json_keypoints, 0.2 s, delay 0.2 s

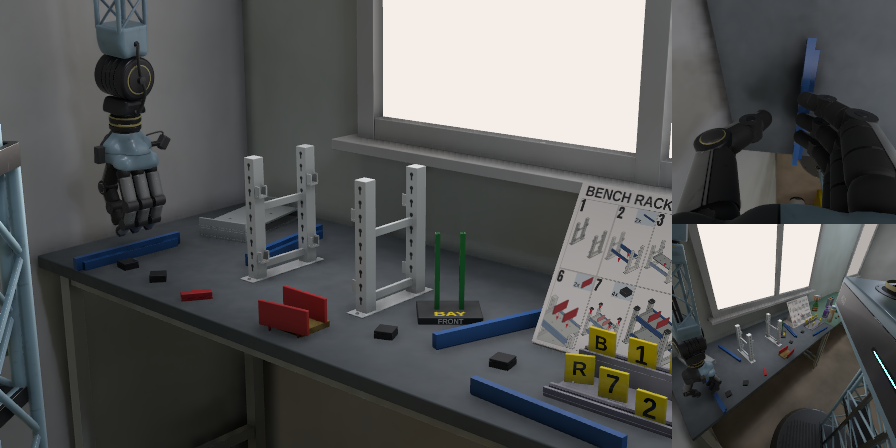R 655 -20 68, 5 8 -100, -57 -81 -9, 32, tips 0 -29 176, 30 26 178, 0 26 178, -30 26 178. Camera -1200 -755 604, 95 17 -27, 17 -99 -1
{"arm": {"points": [649.0, -29.3, 187.2, 670.1, 1.0, 70.2, 640.5, -41.0, 65.3], "thumb": [0.0, -28.8, 175.5], "index": [30.3, 26.2, 177.7], "middle": [0.0, 26.2, 177.7], "ring": [-30.3, 26.2, 177.7]}}

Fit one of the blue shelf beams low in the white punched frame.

{"arm": {"points": [641.8, -32.7, 183.7, 662.8, -2.1, 66.7, 632.9, -44.6, 61.8], "thumb": [0.0, -29.2, 175.5], "index": [30.3, 26.6, 177.8], "middle": [0.0, 26.6, 177.8], "ring": [-30.3, 26.6, 177.8]}}
